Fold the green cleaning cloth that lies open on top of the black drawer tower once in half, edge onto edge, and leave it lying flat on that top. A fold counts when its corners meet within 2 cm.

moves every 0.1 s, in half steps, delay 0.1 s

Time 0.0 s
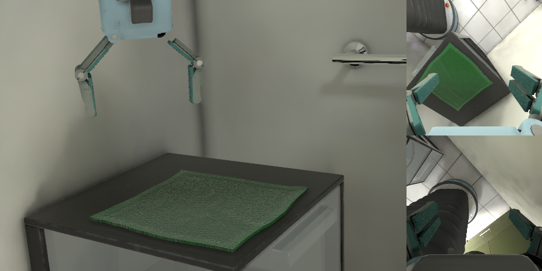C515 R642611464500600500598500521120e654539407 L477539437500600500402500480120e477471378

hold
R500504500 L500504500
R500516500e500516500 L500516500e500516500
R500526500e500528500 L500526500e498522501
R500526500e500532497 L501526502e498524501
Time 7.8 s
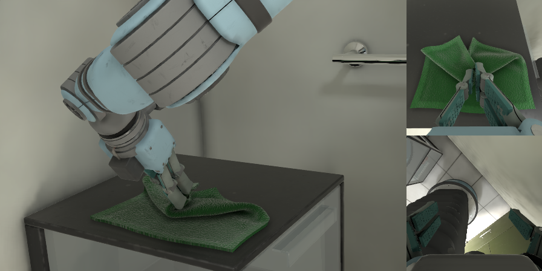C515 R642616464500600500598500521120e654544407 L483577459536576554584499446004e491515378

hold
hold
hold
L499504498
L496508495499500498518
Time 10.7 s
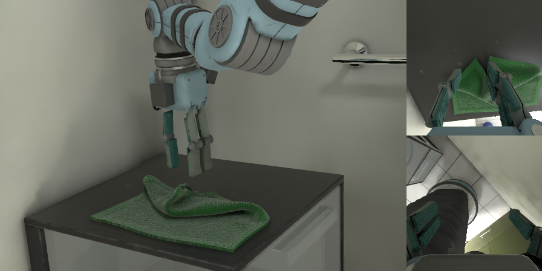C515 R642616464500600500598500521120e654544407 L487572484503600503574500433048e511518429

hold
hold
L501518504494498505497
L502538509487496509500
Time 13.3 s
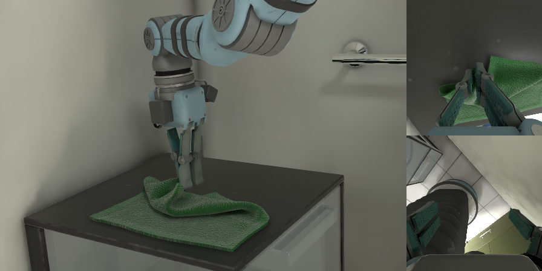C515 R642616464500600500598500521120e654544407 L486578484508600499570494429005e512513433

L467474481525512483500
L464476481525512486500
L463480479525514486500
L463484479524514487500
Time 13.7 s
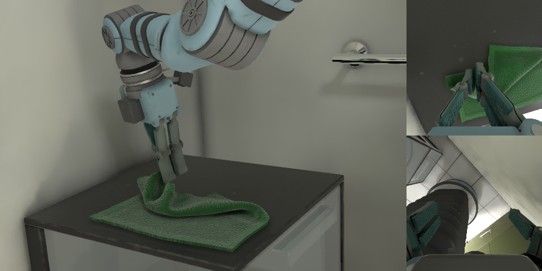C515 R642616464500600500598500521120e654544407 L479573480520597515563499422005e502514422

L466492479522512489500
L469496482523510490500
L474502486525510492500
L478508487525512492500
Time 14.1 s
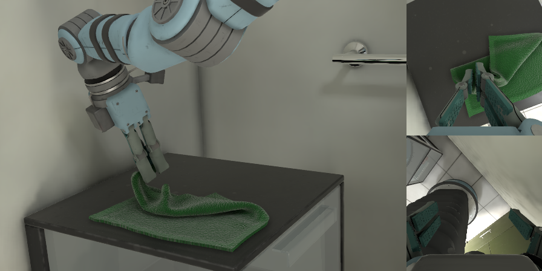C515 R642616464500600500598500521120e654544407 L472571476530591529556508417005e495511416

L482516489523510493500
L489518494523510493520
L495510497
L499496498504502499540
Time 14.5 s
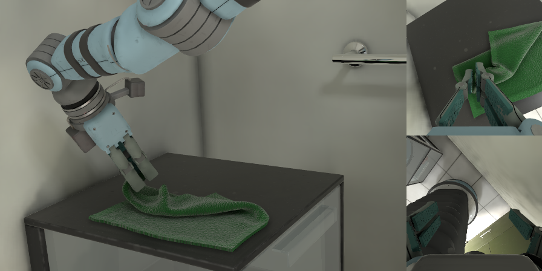C515 R642616464500600500598500521120e654544407 L469574474538582542550520416005e493507416

L499488498504500499500
L499480498506498498517
L503472497497494497500
L509464498486488496500
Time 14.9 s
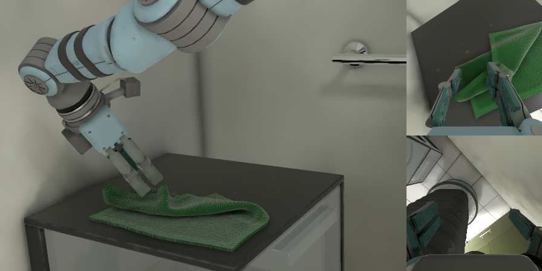C515 R642616464500600500598500521120e654544407 L468571474539580545550522416049e492508414

L518464500480484499500
L530466501476484503500
L538476501474484504500
L544484501474484504500
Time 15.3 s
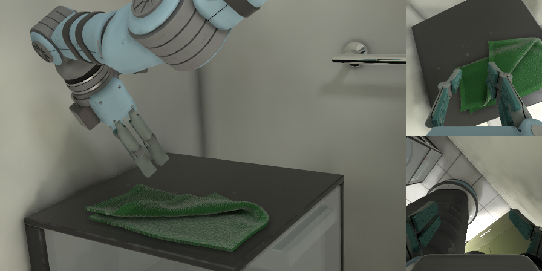C515 R642616464500600500598500521120e654544407 L471564474535586538559512420049e492511407

L545494503474482504500
L545500506476482505500
L546504507476482505500
L543508507474482507500
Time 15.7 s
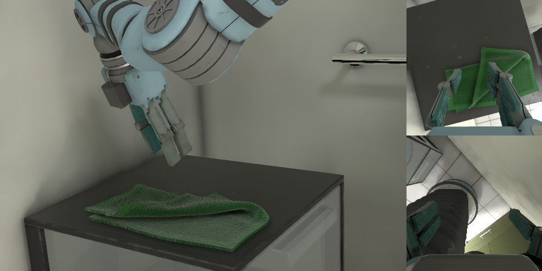C515 R642616464500600500598500521120e654544407 L481562474526593525568500427049e495515408

L541512507478482508500
L542516508480480510500
L539522508484480512500
L535526509486480515500
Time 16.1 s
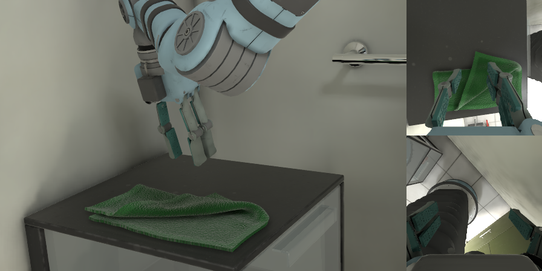C515 R642616464500600500598500521120e654544407 L490565476518598513578494438049e503520415

L530530511486480518500
L525530510489482518500
L514520507494488511500
hold
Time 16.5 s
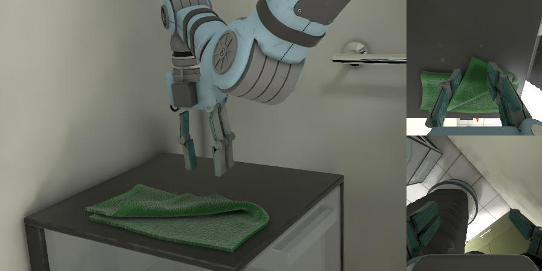C515 R642616464500600500598500521120e654544407 L496571478505600504587498451049e513525420

hold
hold
hold
hold
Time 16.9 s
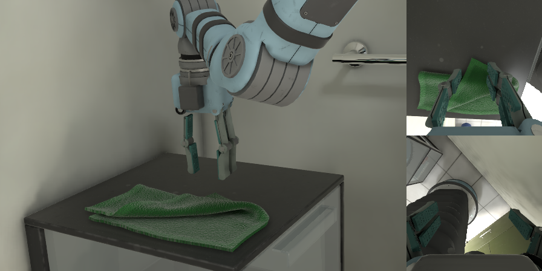C515 R642616464500600500598500521120e654544407 L496572478503600504588499453049e514526421

L500498500
hold
L500498500
hold
hold
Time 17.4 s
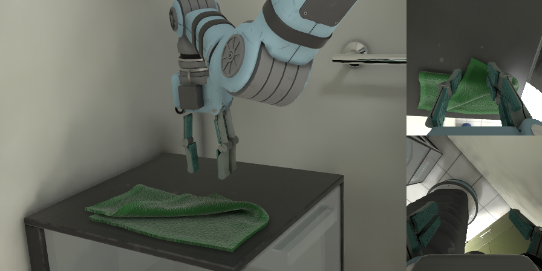C515 R642616464500600500598500521120e654544407 L496572478503600504588499453049e514526421

L503518503495494504497
L505536503491488505500
L507542505491484508500
L507542505491484508500
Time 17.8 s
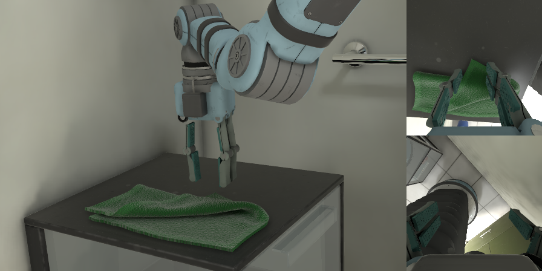C515 R642616464500600500598500521120e654544407 L497576479501600500591499457046e516526423

L504534502494490505500
L502524499500496503475
L503512497
L506504498500500500490
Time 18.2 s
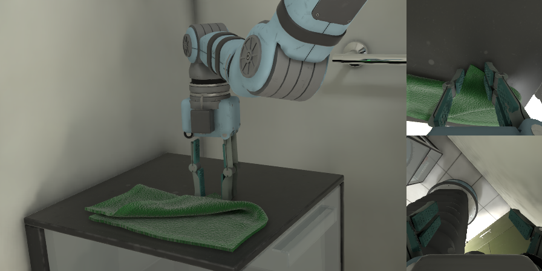C515 R642616464500600500598500521120e654544407 L498583479498600496593500463030e520526425

L506502498500500500490
L507502499500500500490
L504502499500500500490
L502502499500500500494
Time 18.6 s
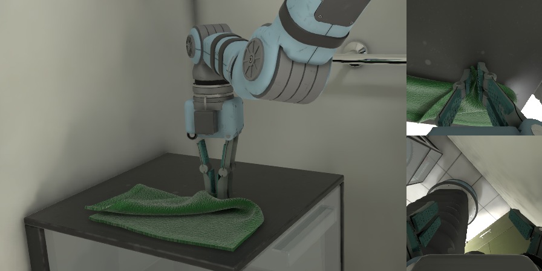C515 R642616464500600500598500521120e654544407 L499583479498600496593500463011e521527425

L500500500500500500495
L500500500500500500495
hold
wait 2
L500500500500500500490
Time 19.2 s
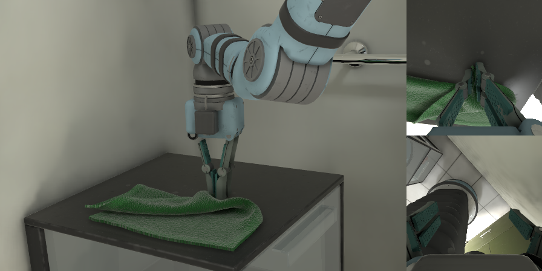C515 R642616464500600500598500521120e654544407 L499583479498600496593500463006e521527425

hold
hold
L499492496509494495500
L498482489518490490500
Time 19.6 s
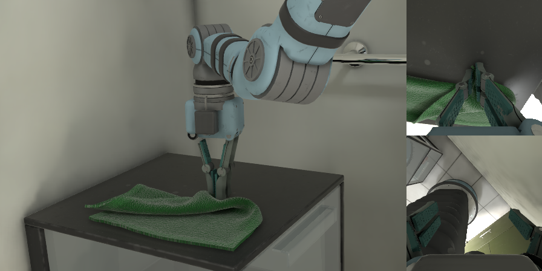C515 R642616464500600500598500521120e654544407 L499583479498600496593500463005e521527425

L499476477521488484500
L498474470521488482500
L497476460523488480500
L499476453524488479500
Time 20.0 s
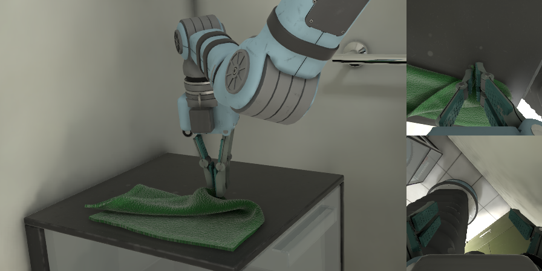C515 R642616464500600500598500521120e654544407 L499578475506599511596497471005e514530412

L499476448524488476500
L499478445523488475500
L501482441519490473500
L501484441516490473500
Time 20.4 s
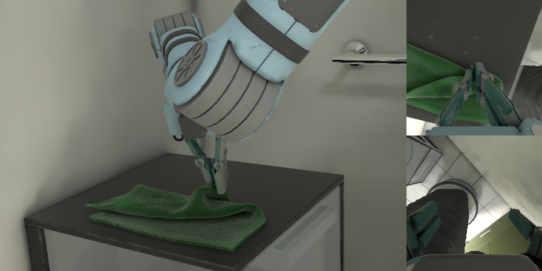C515 R642616464500600500598500521120e654544407 L498573465519594529597488478005e500525389

L500488442516490476500
L502492445514490480500
L502496448512488484500
L502500453512488489500
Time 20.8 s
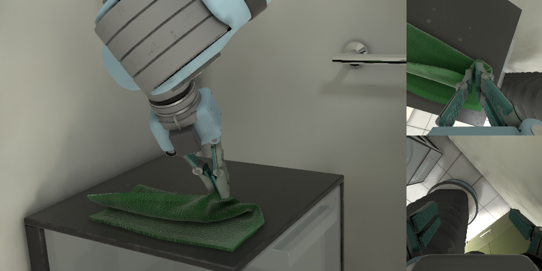C515 R642616464500600500598500521120e654544407 L499571452530586542595474483005e488508370

L503504460513486494500
L504508468513486497500
L503514476514486498500
L501516483514486501500
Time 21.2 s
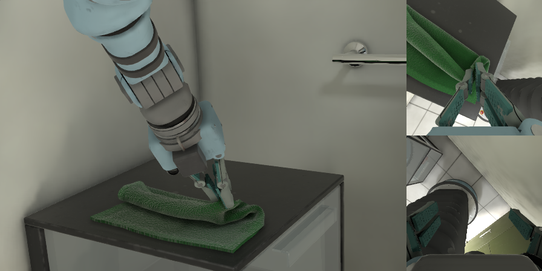C515 R642616464500600500598500520120e654544407 L499572443529579554595471491005e482490364

L501510492508490501500
L500502497503496500500
hold
hold
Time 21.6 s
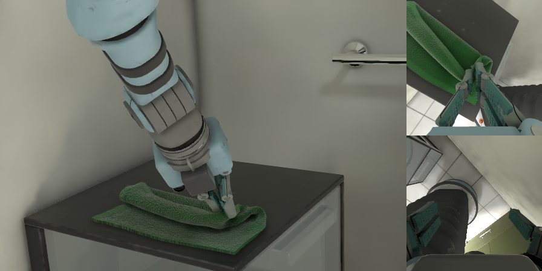C515 R642616464500600500598500521120e654544407 L499574442526575560596472494005e483490362

hold
L500500500
hold
L499500496497500497528
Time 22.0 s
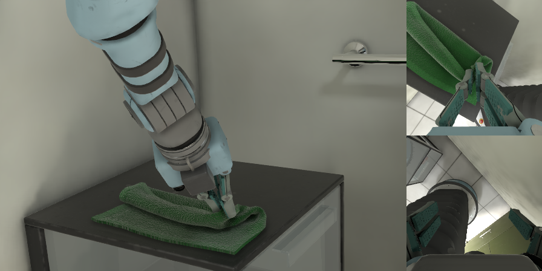C515 R642616464500600500598500521120e654544407 L499574442526576560596472494005e483491362

L498498489492504488500
L497492481489508481540
L496480477489510472540
L488468489492512473517
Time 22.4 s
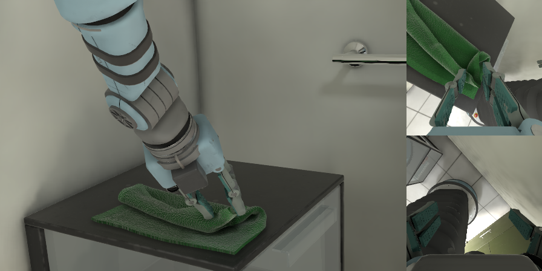C515 R642616464500600500598500521120e654544407 L499573439535576555592462493041e481487365

L479454516494516481500
L472454535493516495500
L464468547492514509500
L461484556493510519500
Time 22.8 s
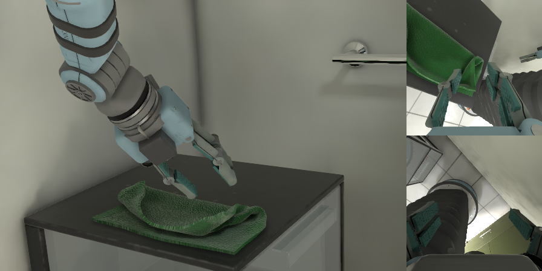C515 R642616464500600500598500521120e654544407 L494564443548575546587453485048e479484370

L458496561492508528500
L456502565489508530500
L456504565484508530500
L457506567480510528500
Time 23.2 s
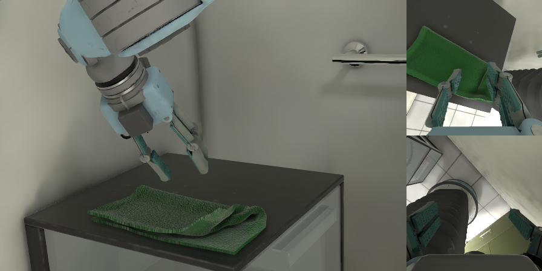C515 R642616464500600500598500521120e654544407 L485563455538585537593468480048e484503376

L457508569477510528500
L459510568476512527500
L460512567476512527500
L462514563477512528500
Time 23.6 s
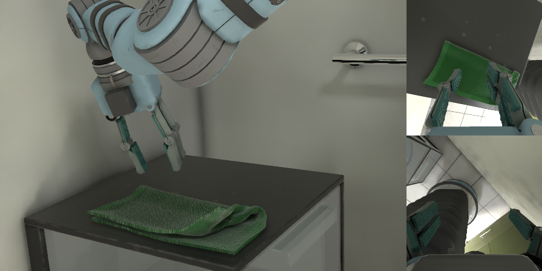C515 R642616464500600500598500521120e654544407 L476565469525595519595480475048e493515403

L462518560481512530500
L468516549486510526500
L483508526493506517500
hold
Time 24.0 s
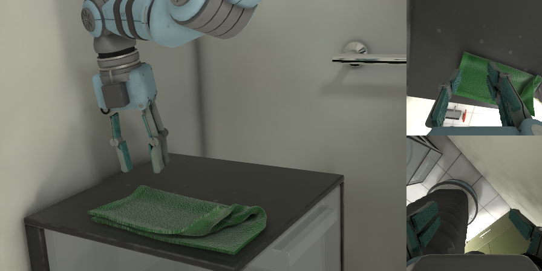C515 R642616464500600500598500521120e654544407 L470569479512599505595490469048e501506429

hold
hold
hold
hold
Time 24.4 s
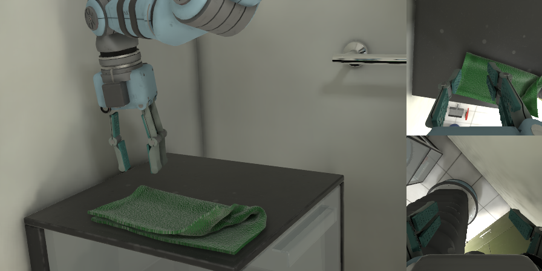C515 R642616464500600500598500521120e654544407 L469569479509599505595493469048e501505430

L500500503
hold
hold
hold
L517490474501514502500
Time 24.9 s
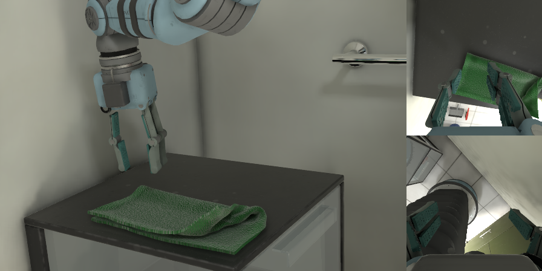C515 R642616464500600500598500521120e654544407 L469569480509599505595493469048e501505430

L535482448501528502500
L545482434503536503500
L547486429504536502500
L550490430504536502500
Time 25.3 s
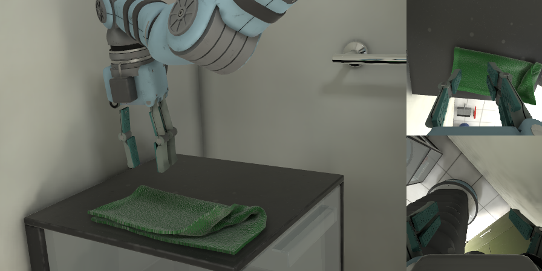C515 R642616464500600500598500521120e654544407 L476565470506600506587497451048e499518411

L547492432501536502500
L547494435500536503500
L547498435498536501500
L548500434496536501500
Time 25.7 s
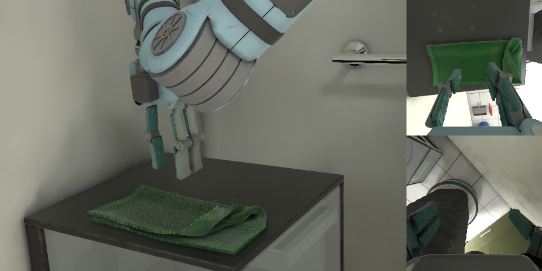C515 R642616464500600500598500520120e654544407 L485563458504600507574502433048e496520396

L548502431491538502500
L547508432490536504500
L544512441490532504500
L530508461493522501500
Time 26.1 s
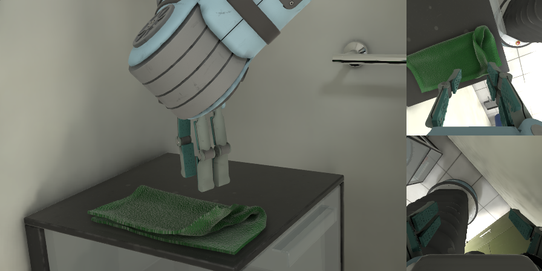C515 R642616464500600500598500521120e654544407 L496564442500600503551502414048e494518381

hold
L500500497496502498500
hold
hold
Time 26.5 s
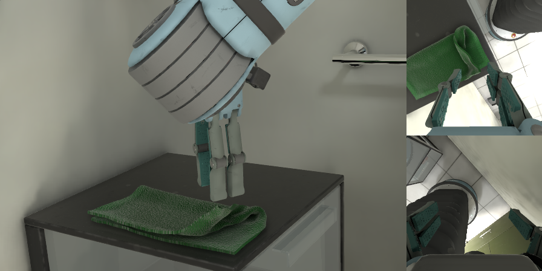C515 R642616464500600500598500521120e654544407 L498565439500600500545500411048e494519380

hold
hold
L502500499
hold
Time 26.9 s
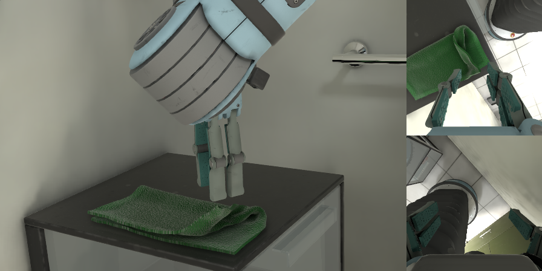C515 R642616464500600500598500521120e654544407 L498565439500600499545499411048e494519380

hold
L500520494500500500497
L499540490500500500496
L499544493
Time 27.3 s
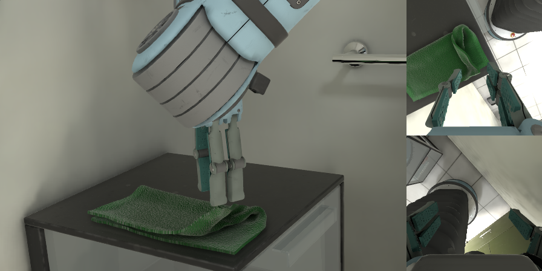C515 R642616464500600500598500521120e654544407 L498570438501600499545499411044e496520379

L500534497501500502496
L502526499
L500520500
L500512500
